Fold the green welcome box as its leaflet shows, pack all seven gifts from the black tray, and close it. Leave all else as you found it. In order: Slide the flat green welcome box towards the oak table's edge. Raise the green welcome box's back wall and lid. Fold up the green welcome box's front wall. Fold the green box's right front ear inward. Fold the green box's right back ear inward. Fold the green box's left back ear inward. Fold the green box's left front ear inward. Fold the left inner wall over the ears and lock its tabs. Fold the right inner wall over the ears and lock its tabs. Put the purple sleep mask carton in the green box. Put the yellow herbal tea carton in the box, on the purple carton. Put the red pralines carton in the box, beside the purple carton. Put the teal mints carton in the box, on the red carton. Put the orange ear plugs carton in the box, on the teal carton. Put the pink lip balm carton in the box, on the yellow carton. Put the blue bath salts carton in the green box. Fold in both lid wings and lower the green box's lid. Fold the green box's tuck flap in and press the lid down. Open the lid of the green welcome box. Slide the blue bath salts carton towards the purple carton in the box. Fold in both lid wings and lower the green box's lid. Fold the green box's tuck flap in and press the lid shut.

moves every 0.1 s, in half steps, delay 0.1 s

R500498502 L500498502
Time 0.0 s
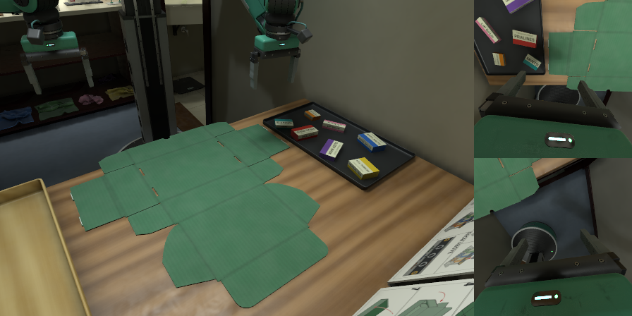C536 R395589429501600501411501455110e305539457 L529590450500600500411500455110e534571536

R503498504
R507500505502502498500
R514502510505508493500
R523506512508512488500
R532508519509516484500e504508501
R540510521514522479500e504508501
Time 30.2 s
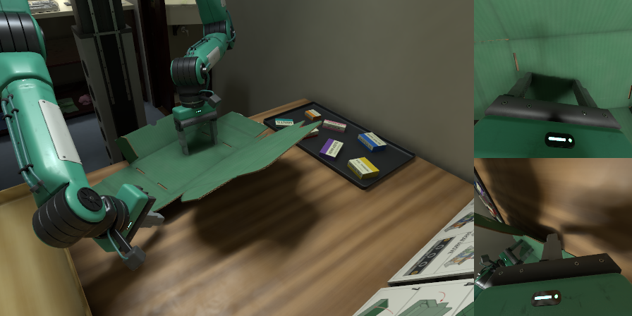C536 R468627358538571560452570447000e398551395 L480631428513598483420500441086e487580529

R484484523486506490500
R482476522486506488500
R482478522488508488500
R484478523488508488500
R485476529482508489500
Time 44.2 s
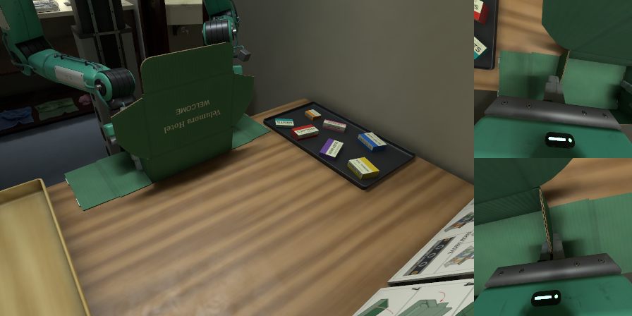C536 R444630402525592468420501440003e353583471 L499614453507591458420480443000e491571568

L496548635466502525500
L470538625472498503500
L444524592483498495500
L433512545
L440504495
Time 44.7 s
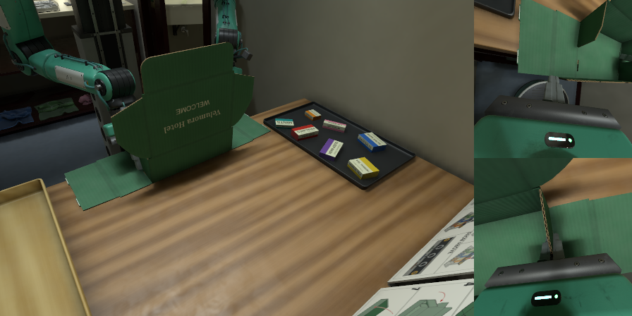C536 R444630402524592468420501440003e353583470 L491623480498581441422462450000e483553600

L454502462502500502500
L490502443508502509500
L522502441515506516500
L530502442517506517500
L520502441519506517500
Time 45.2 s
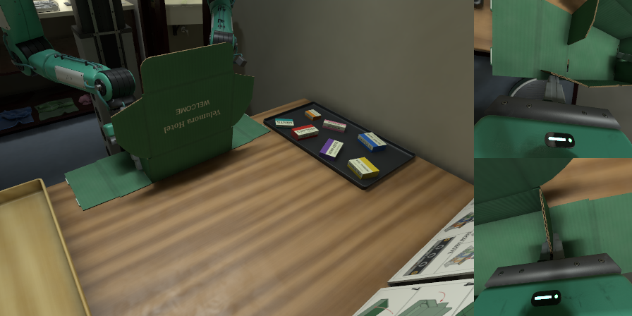C536 R444630402524592468420501440003e353583471 L489624467490585448424460449000e487563587

L503502438519506515500
L493500438519506513500
L479502443518504511500
L468502447520504509500
L455504455519502505500
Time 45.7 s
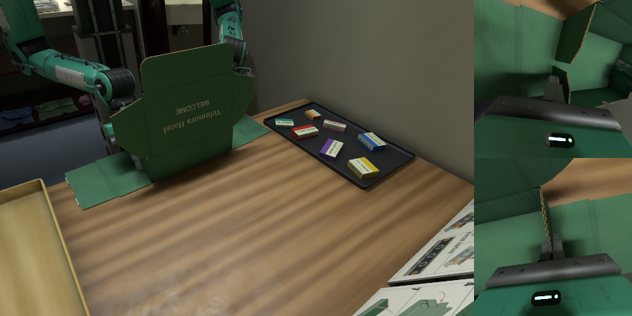C536 R444630402524592468420501440003e353583471 L486625453478591464427460445000e493572564

L447504465516502501500
L439504479516502499500
L437504489516502501500
L438506503514502501500
L442506515514502499500
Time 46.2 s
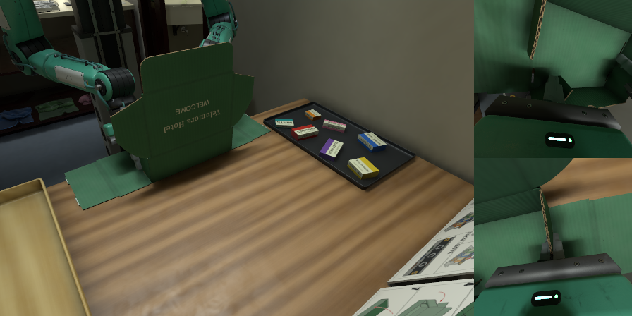C536 R444630402524592468420501440003e353583471 L471626448477595478426468441000e487578552

L462502513508502501500
L485500507
hold
hold
hold
R494520501496504501500
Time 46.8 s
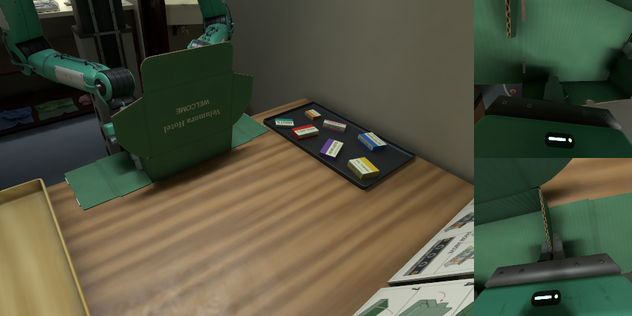C536 R444630403525592469420501440003e353583471 L467627450477595482426470440000e485579551

R494520501496506501500
hold
R494520501496508501500
hold
R494520499496508501500
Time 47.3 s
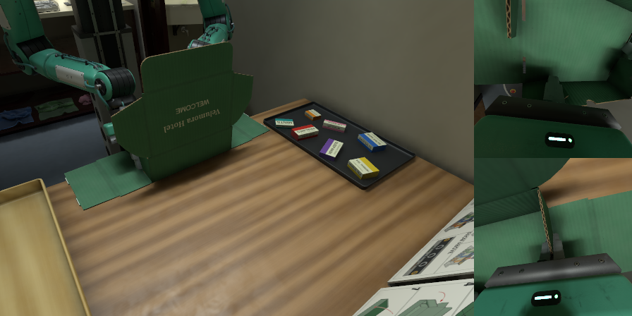C536 R444630403524592468419501442003e353583472 L467627450477595482426470440000e485579551

hold
hold
R494520499496506503500
R494520499496508503500
R494520499496510503500
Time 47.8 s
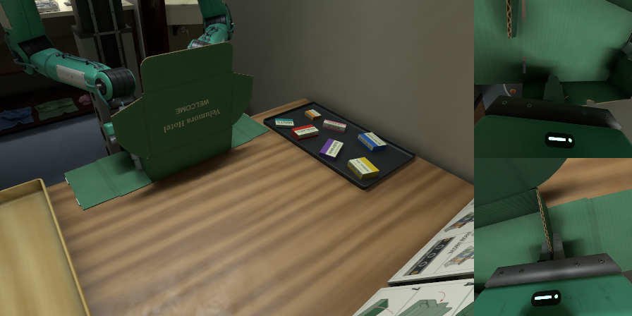C536 R444630403524592467417501444003e354583472 L467627450477595482426470440000e485579551

hold
R494520499496510503500
R494520499496510503500
hold
hold
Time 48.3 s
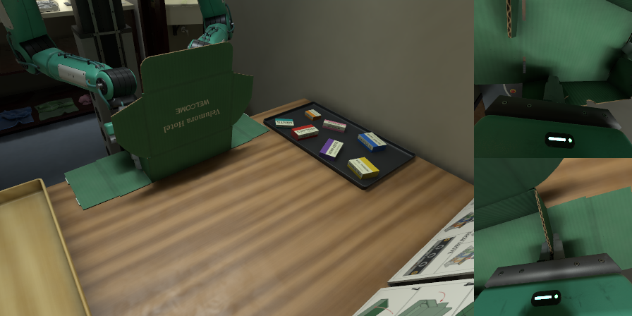C536 R444630403523591467416501446003e355582473 L467627450477595482426470440000e485579551

L516450497498498498500
L535402502491496496500
L555394524469488487500
R494520499 L571416554449480479500
L580458579449482487500
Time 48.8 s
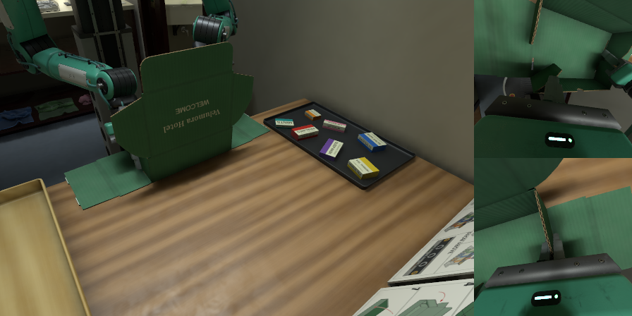C536 R444630403522592466415501447004e355582474 L477608455487591461428464440000e489573567

R494520499 L578496581464488501500
L554510551480494504500
L521504516
hold
L498500498
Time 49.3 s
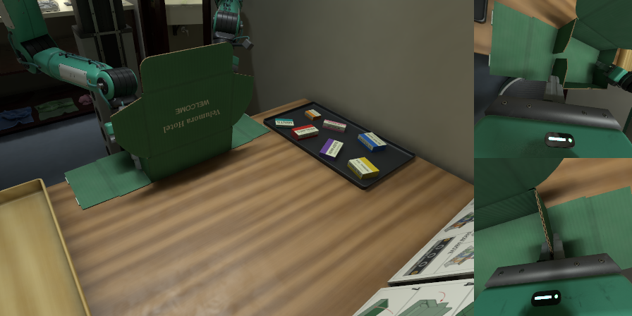C536 R444630403522591466415501447004e355582474 L488607466489583446431454444000e492560588

hold
Le486504503
L498500498e461516499
Le434526496
Le421530490
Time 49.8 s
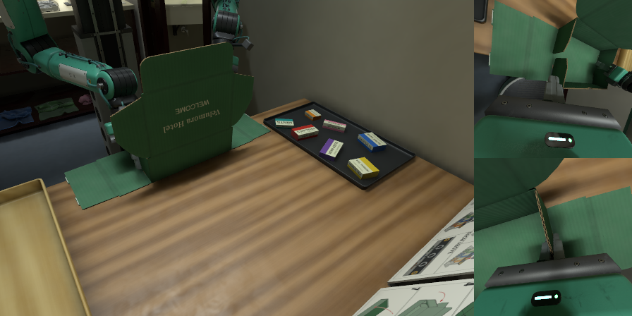C536 R444630403522592466415501447004e355582474 L488608466489583446431454444000e489561588

Le416530487
Le413528481
Le414526475
Le413524471
Le428520473
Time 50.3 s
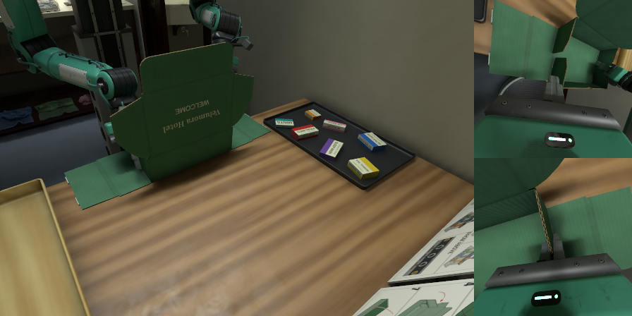C536 R444630403522592466415501447004e355582474 L488608466489583446431454444000e463570582

hold
hold
hold
L533514537489496506500
L566532573478494512500e519446584
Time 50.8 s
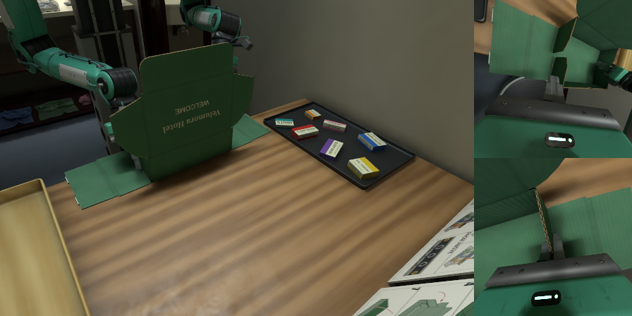C536 R444630403522592466415501447003e355582474 L490609468488582444432452445000e459569583

L582548595474494515500e529436590
L581556589477496517500e533448567
L574568582479496518500e534466539
L563580568481498520500e528490509
L538588532488498514500
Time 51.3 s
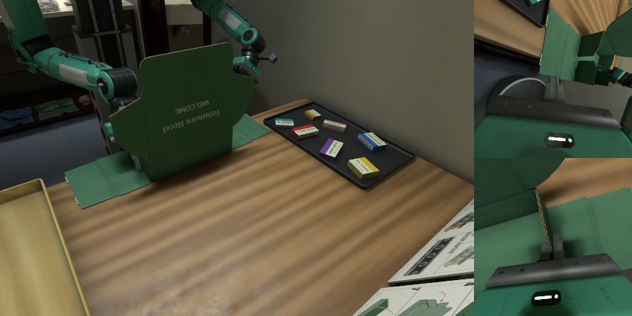C536 R444630403522592466415501447003e355582474 L510625490478566428443431455000e467558598

L511586492
L481568461
L469546453
L478520467
L490506488
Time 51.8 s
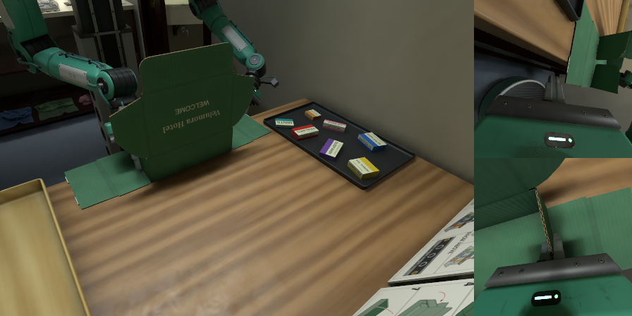C536 R444630403522592466415501447003e355582474 L508640484477564426446429456000e466566588

L498500498
hold
hold
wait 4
L499468492
L496434489
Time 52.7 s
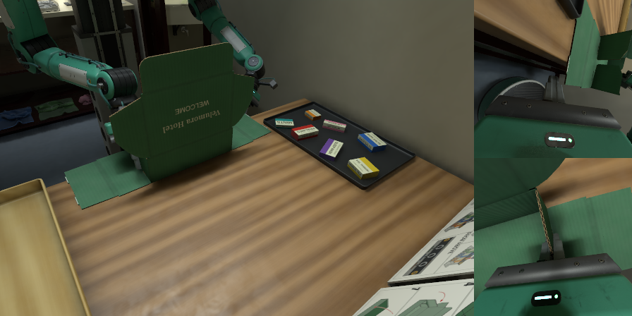C536 R444630403522592466415501447003e355582474 L508640484477564427446429455000e467565589

L493410483
L485400476
L475396462e500490512
L468402447e497504494
R494520499498502500500 L463414430e502520475
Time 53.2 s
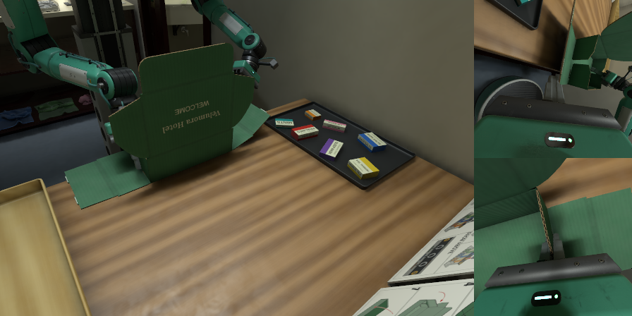C536 R444630403521592466415501448003e355582474 L504616478477564427445429455000e467562593

L462426417e506532456
L463442409e505542438
L465456407500502500540e503544428
L475484419500504502500
L483506432503506504540
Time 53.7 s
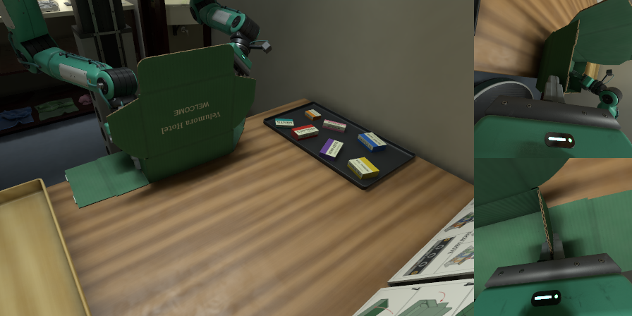C536 R444630402522591466415501448003e355582474 L495600456476564427445429455010e469572578

L481520440502504502540
L476526445500502500540
L474536448500500500500
L474548450500500500509
L479560463
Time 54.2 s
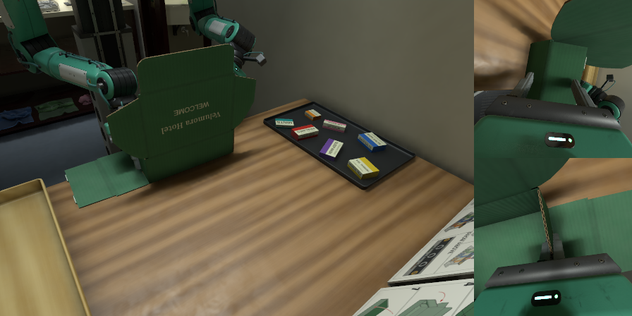C536 R444630402522591466415501448003e355582474 L490607442474565428445429456087e468577565

L482566479504498497490
R496520501 L488562490515498483500
L491548496527500469483e470512469
L493542497534500461500
L493536497534500461490
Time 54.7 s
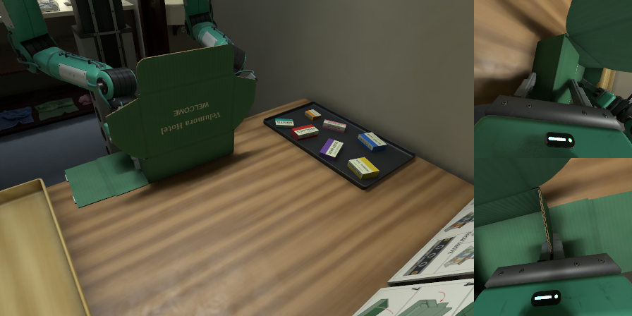C536 R444630402522591466415501448003e355582474 L488621439485577437435445448065e463580558

L502530502535500459479
L505524505537500459490
L505516503535500459490
L512508508530500464460
L512502508513500483462
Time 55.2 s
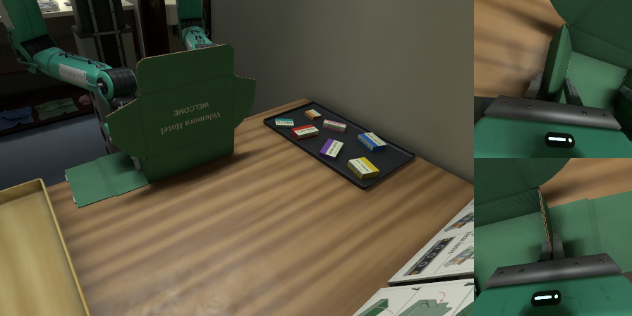C536 R443630402522591466415501448003e355582474 L490627440519592465423491437030e458582549

L507500507497500505500
L507502507493500507500
hold
hold
hold
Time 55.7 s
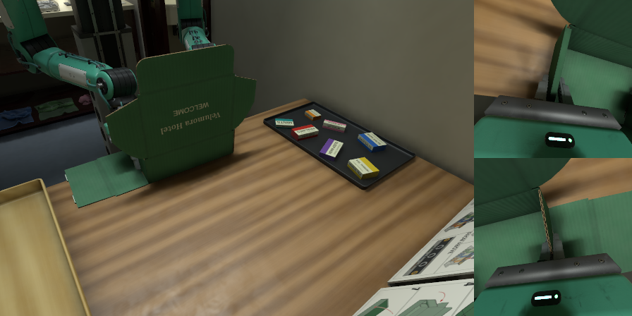C536 R443630402522591466415501448003e355582474 L491626441518591463422491438020e459582550

L505504503509498492500
L505504505514498487500
L507504505512498490500
hold
hold
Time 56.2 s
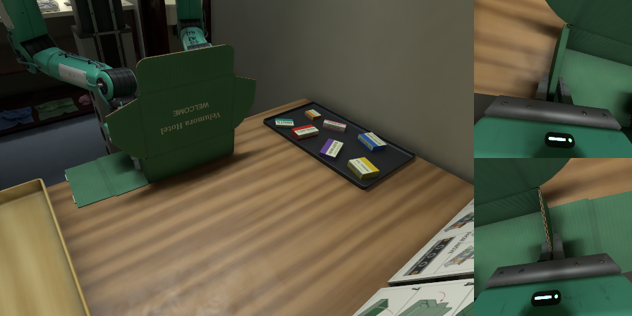C536 R443630402522591466415501448003e355582474 L491626441523592467422497438019e459582549

hold
L503506504499498504500
L500506502494498511500
hold
hold
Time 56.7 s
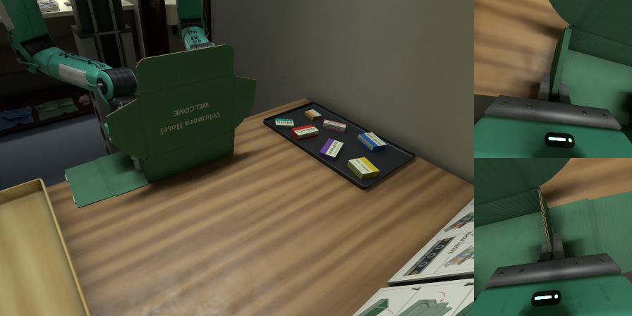C536 R443630402522591466415501448003e355582474 L491626441519591464422492438013e459582550

L500508500508498497500
L500506502510498490500
L502506502509496492500
hold
L500506502504496499500
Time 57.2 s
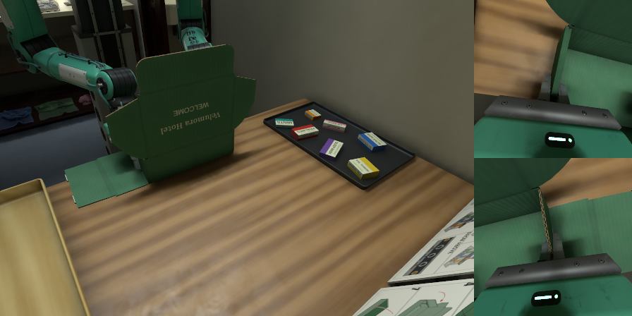C536 R443630402522591466415501448003e355582474 L491626441524591467421499438010e459582549

hold
L500506500504496501497
L500510500
L500514500
L500520500502496500507
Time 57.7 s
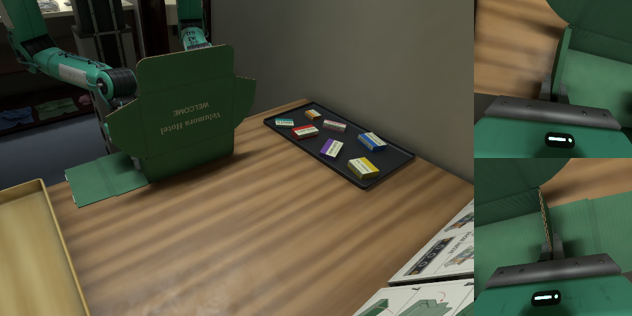C536 R443630402522591466415501448003e355582474 L492626442524592468421499438010e459582549

L500526500
L500524500
L500522500
hold
hold
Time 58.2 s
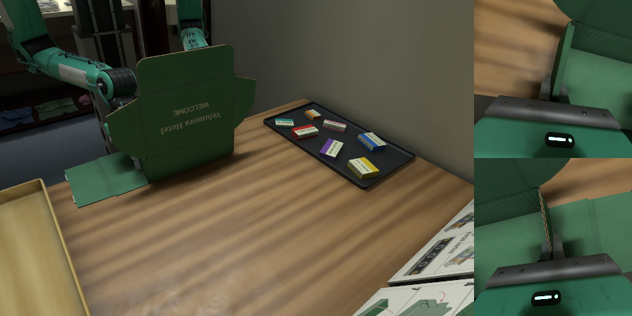C536 R443630402522591466415501448003e355582474 L492629441524592468422499438011e459582549

hold
R496510501498502502527 L498514500502498500490
R495494505 L498516500
R489450516 L500518502
R481402528498500498470 L500520502
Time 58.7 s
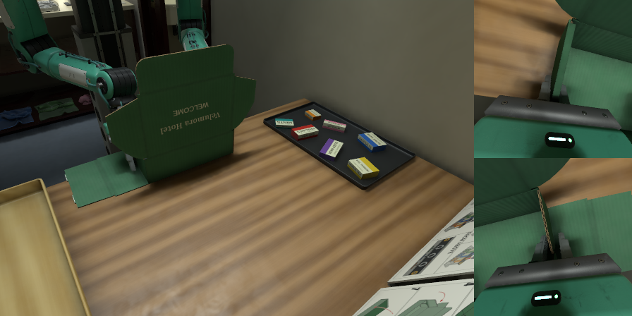C536 R443629403520592466414500448030e355582476 L491629441524592469421499438010e459582549

R467386529501500494500
R453400519506498489500
R424440508517494472500
R396476501527488456500e376472523 L507520505
R382504491531490449500e359462518
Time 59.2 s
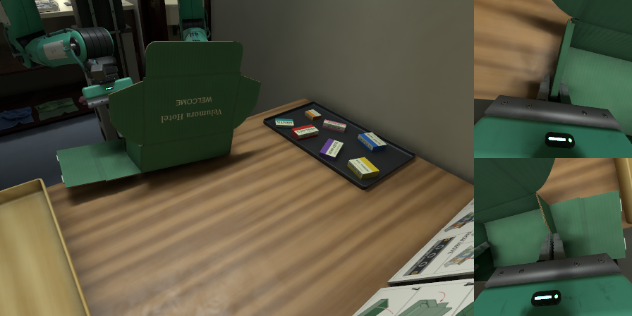C536 R430608407534590473417516447007e339578482 L491629441518592465419494441014e460582550

R383520481533494449500e360456499
R389540470532498453500e373454483
R424534471521500470500e420468484
R469516485e470488493
R500502500502500498500e496500501
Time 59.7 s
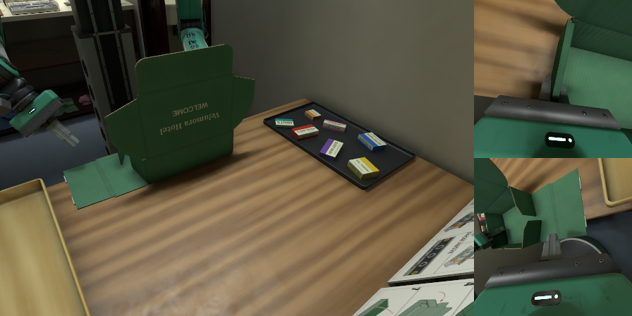C536 R404614402566575494432556452000e314570480 L491629441524592469421500439010e459582548

hold
hold
hold
L502500500500500500500
hold
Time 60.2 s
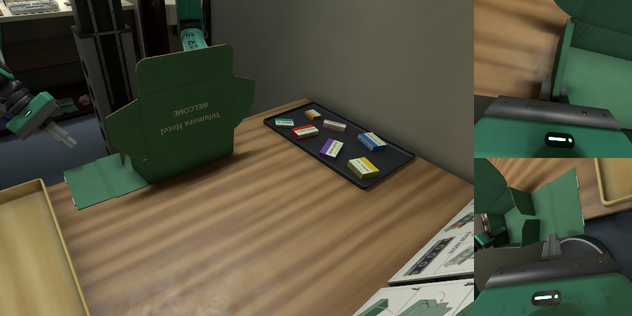C536 R404614402566575495432556453000e314570480 L491629441524592469421500438009e459582548

hold
hold
hold
R477512494504500491500 L501510508500498500500
R451528487511500484500 L502520512500496500500
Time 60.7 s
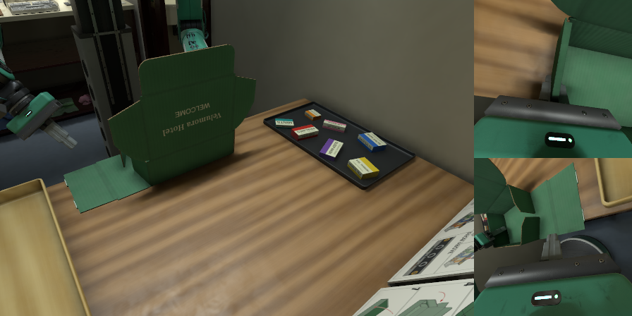C536 R404614402566575495433557453000e313570480 L491629441524592469421500438009e459582548

R428552473514502479500e466484482 L502520512500496498500
R424572465514502479500e481496473
R458586473510500486500e507512472
R504586489
R542570508
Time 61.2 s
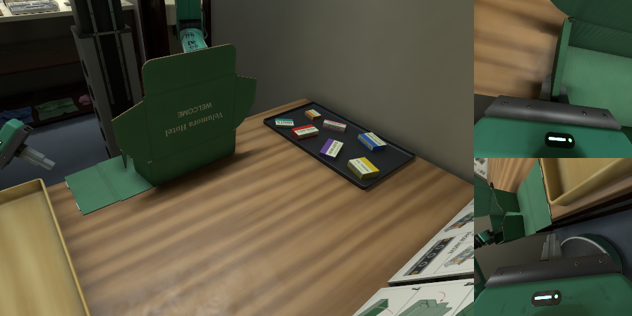C536 R390632395577563502443571460000e311570474 L491629441524592470422500437009e459582548

R554540517
R541488515
R524442508
R517412505
R524402508e488492510
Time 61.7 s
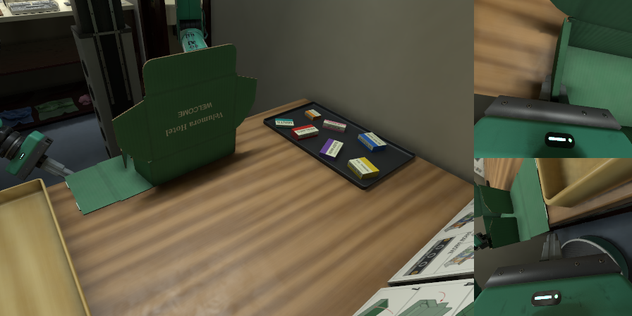C536 R399631398577564502442571460000e313571475 L492629441524592470422500437009e458582548

R541396513e500498510
R558402518
R579412518
R590424516
R596442513
